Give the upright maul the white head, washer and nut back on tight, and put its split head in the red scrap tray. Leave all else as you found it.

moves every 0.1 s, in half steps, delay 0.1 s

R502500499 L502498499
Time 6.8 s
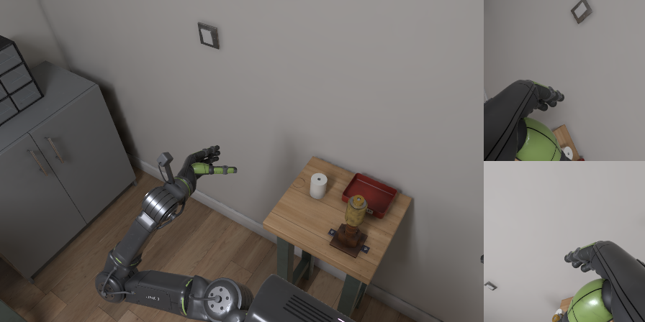C548 R613670350428515568568497573096t515488623i521606624m504606625r487607622l472604602e624734268 L476689426590518540544473414096t515512623i521394624m504394625r487393622l472396602e405738366

R502496499 L502494499
R502484499e500486500 L502484499e500486500
R502470499e500472500 L502470499e499472498
R503458498e500460500 L502458499e501460502
R503452498e501452502 L502448499e502452506
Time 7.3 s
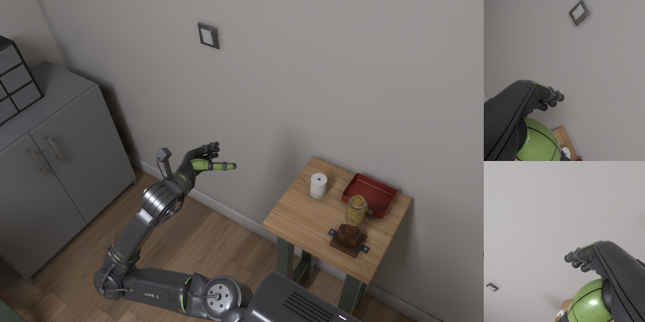C548 R613666350428515568568497573096t515488623i521606624m504606625r487607622l472604602e624730268 L476685426590518540544473414096t515512623i521394624m504394625r487393622l472396602e405734367

R502448499e501450502 L502444499e501448504
R502456499e500456500 L502454499e500456500
R502456499e500458500 L503458498e499458498
R501456497e500458500 L503458498e500460500
R501460497e499460498 L501458497e500462500
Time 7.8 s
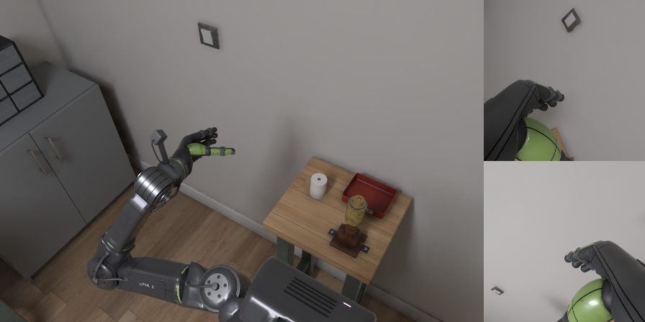C548 R613652350428515568568497573096t515488623i521606624m504606625r487607622l472604602e624717268 L476672426590518540544473414096t515512623i521394624m504394625r487393622l472396602e405721368

R503456498e500458500 L501454497e500458500
R503458498e500458500 L502456499e499458498
R501456497e500458500 L502456499e499458498
R501460497e499460498 L501458497e499462498
R501466497e499466496 L501466497e500468493
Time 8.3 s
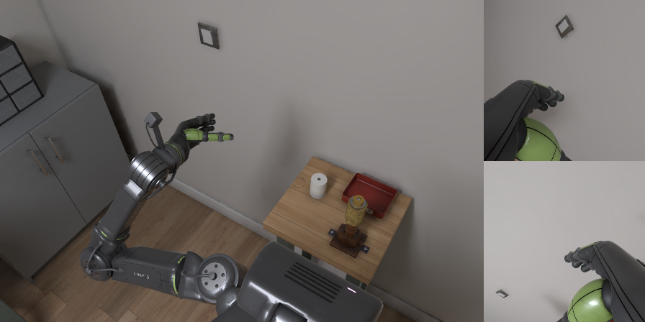C548 R613641350428515568568497573096t515488623i521606624m504606625r487607622l472604602e624705268 L476660426590518540544473414096t515512623i521394624m504394625r487393622l472396602e405709368

R501480497e499480496 L501480497e499480491
Le499494496
hold
hold
hold
B501505505
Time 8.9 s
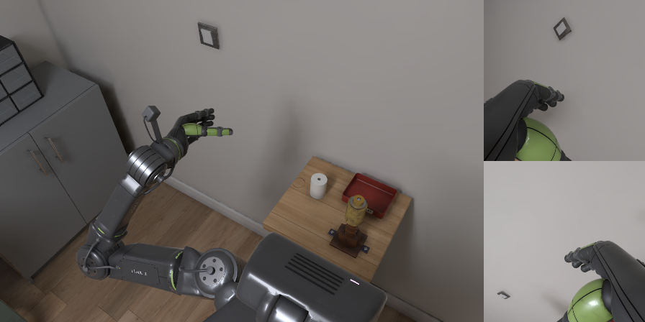C548 R613638350428515568568497573096t515488623i521606624m504606625r487607622l472604602e624701267 L476657426590518540544473414096t515512623i521394624m504394625r487393622l472396602e405705366

B504515514
B508527525
B510537535
B512546543
B513552547
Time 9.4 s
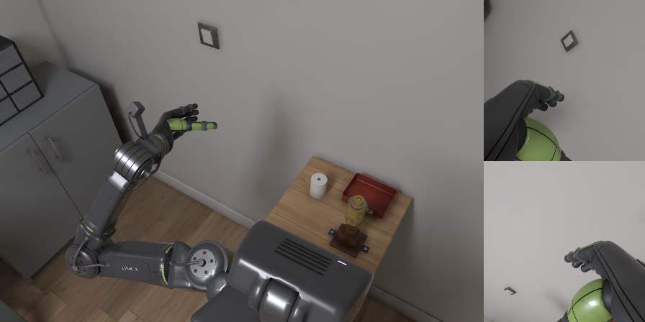C548 R603638371422515561561497579096t515488623i521606624m504606625r487607622l472604602e619700296 L460656435586518548551473418096t515512623i521394624m504394625r487393622l472396602e391705370

B514554549
B513552549
B512548545
B510541538
B508532530
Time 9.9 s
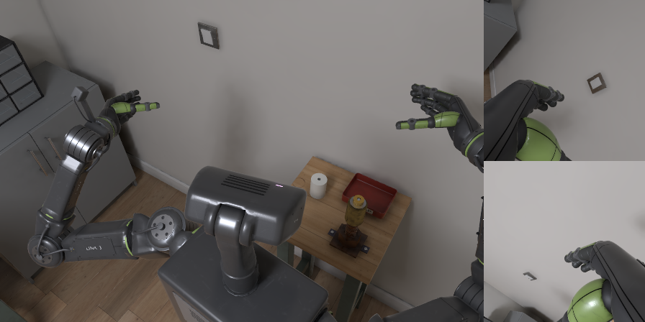C548 R576638412413516547547498588096t515488623i521606624m504606625r487607622l472604602e608701334 L424657451577518562564473428096t515512623i521394624m504394625r487393622l472396602e371705375

B505520520
B502508508
hold
hold
hold
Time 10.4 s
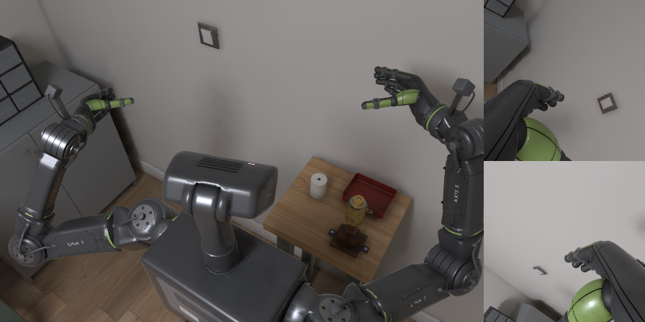C548 R565637425410515542542497591096t515488623i521606624m504606625r487607622l472604602e601701349 L411656454573518566568473432096t515512623i521394624m504394625r487393622l472396602e362704376

hold
hold
hold
hold
hold
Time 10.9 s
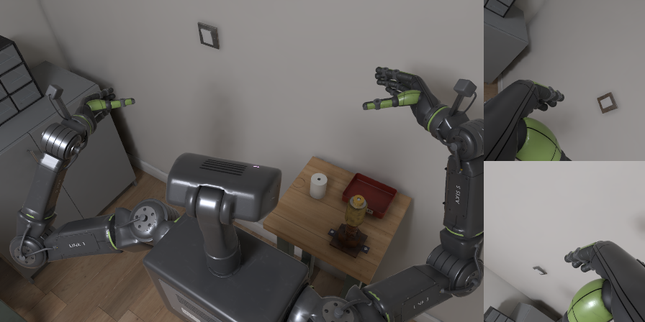C548 R564637425410515542542497591096t515488623i521606624m504606625r487607622l472604602e601701350 L411657454573518566569473432096t515512623i521394624m504394625r487393622l472396602e362705375

hold
Rr500499500
Ri501500500m501500500r500482501l500495503
Ri502500500r501452490l503467506
R499498498m502500500r502437461l507440489
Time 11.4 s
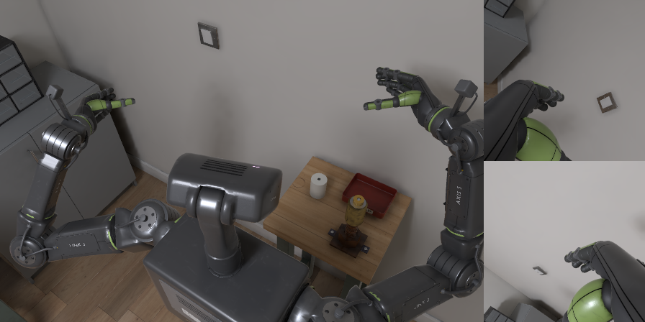C548 R565637425410515542542497591096t515488623i521606624m504606625r487602622l472604603e601701350 L411656454573518566569473432096t515512623i521394624m504394625r487393622l472396602e362705375

Ri502500500r502455449l507442460
Rl502469454 L501498498
Rr501498480l501494469
Rl501501491
Rr500500495l501501496
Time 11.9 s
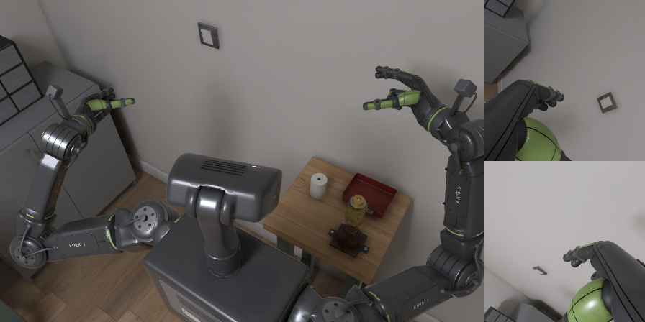C548 R564637425410515542542497591096t515488623i524605624m506606625r490540571l478538564e601701350 L411656454573518566569473432096t515512623i521394624m504394625r487393622l472396602e362705375

Rr500500498l501500498 Li499500500m500505500r500501500
Rl500500498 Li497500500m500529496r500518501l500505503
Rl500500499 Li495500500m501554477r501547490l503533506
Li495500500m502553460r502563461l507560489
Lm502532455r502545449l507558460
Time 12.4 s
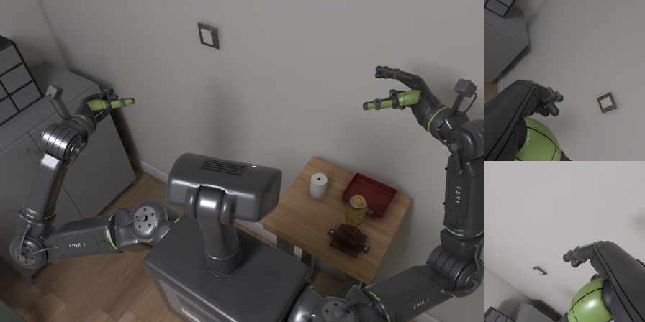C548 R564637425410515542542497591096t515488623i524605624m506606625r490540567l479539560e601701350 L411656454573518566569473432088t515512623i518395624m504424620r488414622l472405607e362705375

Lr501519457l502531454
Lm500501489l501506469
Lm500501496r501500493l501499491
Ll501500498
Ll501500498
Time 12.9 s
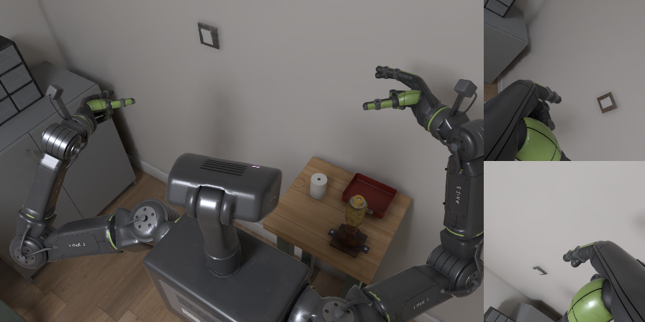C548 R564637425410515542542497591096t515488623i524605624m506606625r490540567l479539560e601701350 L411656454573518566569473432072t515512623i515395624m506456575r490460567l479461562e362705375

Lr500500499
hold
hold
Ll500500499
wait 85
R499498498501500502500
R495494497500498506500
R489486497499494511500e500498500
R482480497498492515500e501492502
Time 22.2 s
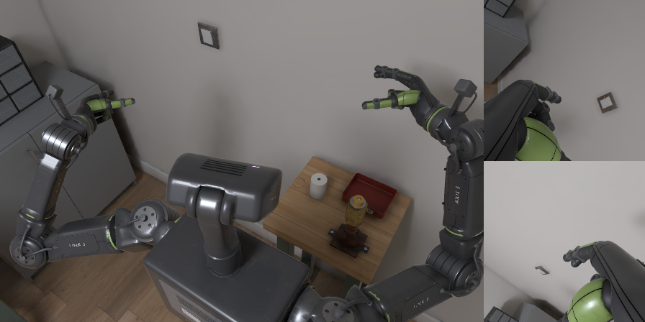C548 R563636425409511540540499592096t515488623i524605624m506606625r490540567l479539560e601700350 L411656454573518566569473432072t515512623i515395624m506457574r490460566l479461560e362705375

R478476496498490521500e501492502
R473472493496488528500e499492504
R469464492493484533500e499490504
R464460492492482538500e499490504
R466456489489480543500e499488504
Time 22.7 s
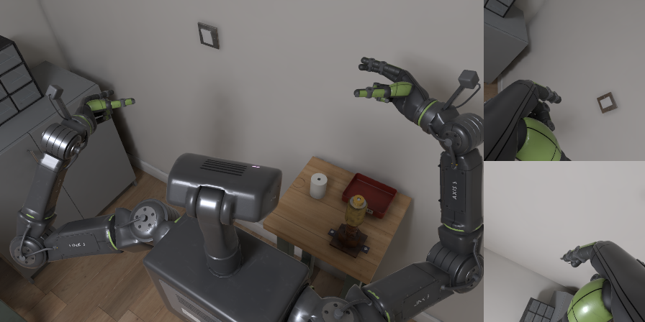C548 R554626423405487528526514596096t515488623i524605624m506606625r490540567l479539560e601698351 L411656454573518566569473432072t515512623i515395624m506457574r490460566l479461560e362705375

R465454487485476548500e499488504
R465448487482472553500e498486507
R469446488477468557500e498486507
R472444489472466560500e498482507
R477444492466464564500e498482507
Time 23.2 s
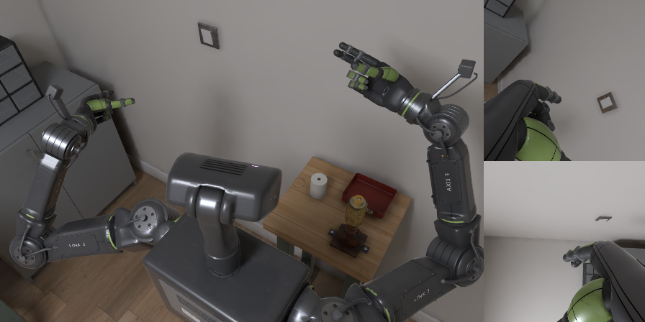C548 R546612420416448512491535593096t515488623i524605624m506606625r490540567l479539560e600694352 L411657454573518566569473432072t515512623i515395624m506457574r490460566l479461560e362705375

R484442494461460567500e498478507
R492444500456456571500e498476507
R496448507452454572500e498478507
R501456516446452574500e494478508
R505462524441448577500e494476508
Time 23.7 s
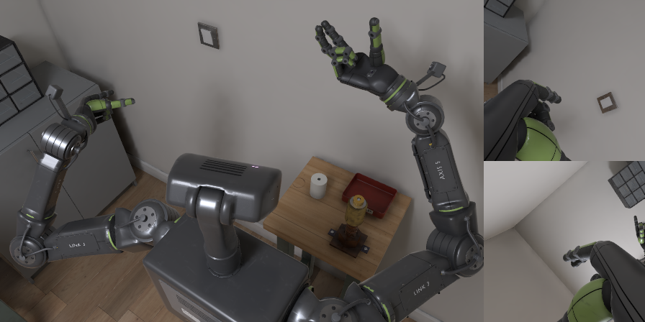C548 R544596422461409517431541560096t515488623i524605624m506606625r490540567l479539560e599688354 L411656454573518566568473432072t515512623i515395624m506457574r490460566l479461560e362705375

R510474535438446580500e495476506
R511484545436446581500
R513494551434448582500
R510510557433448584500
R510522562432450588500
